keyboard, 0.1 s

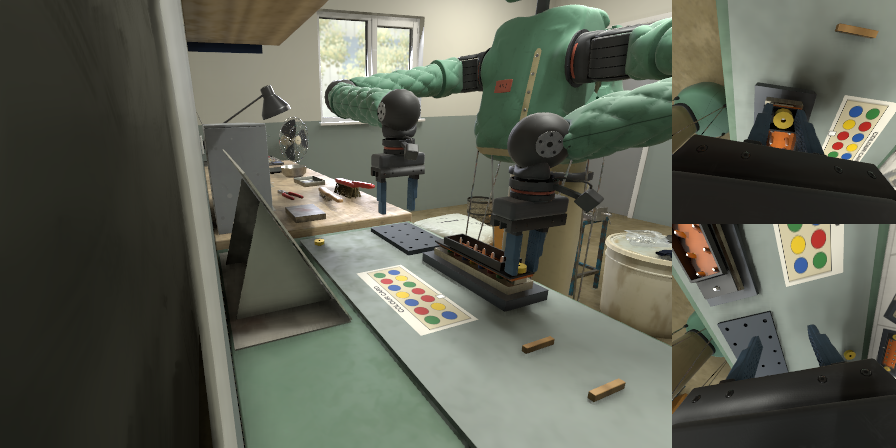R 133 202 769, 0 100 1, -93 0 -36, 64. L 313 256 550, 0 100 0, -96 0 -29, 31. Base. Camera 1193, -1 30 95, 100 3 0

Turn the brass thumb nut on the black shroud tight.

L> d1 q5
